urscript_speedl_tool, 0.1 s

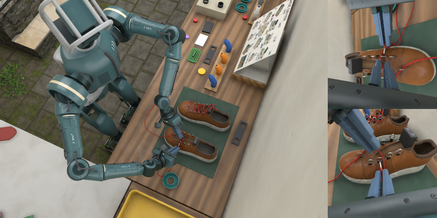R 34 1318 397, 61 54 58, 79 -33 -52, 5. L 49 1286 458, 40 75 -54, -53 66 53, 8. Base. Camera 1392, -2 90 43, 100 2 0

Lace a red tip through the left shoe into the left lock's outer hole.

speedl(in_tool([0.000, 0.000, 0.000, 0.00, 0.00, 0.00]), a=5) # right
rq_move(255) # right
speedl(in_tool([0.000, 0.000, 0.000, 0.00, 0.00, 0.00]), a=5) # left
rq_move(234) # left
set_base([0.000, 0.000, 0.00])
